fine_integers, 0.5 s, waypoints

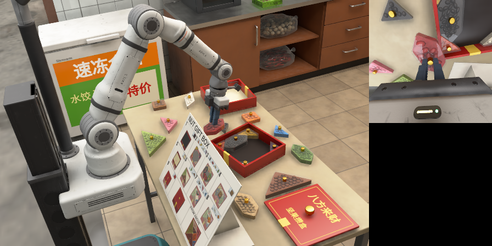R 514 66 123, -20 -3 -98, 14 -99 0, 13. Base. Camera 42 -1162 983, 23 81 -55, 94 -33 -9
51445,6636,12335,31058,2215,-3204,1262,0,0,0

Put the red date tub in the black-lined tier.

52575,1585,12358,30217,-10442,-3131,0,13,1,0
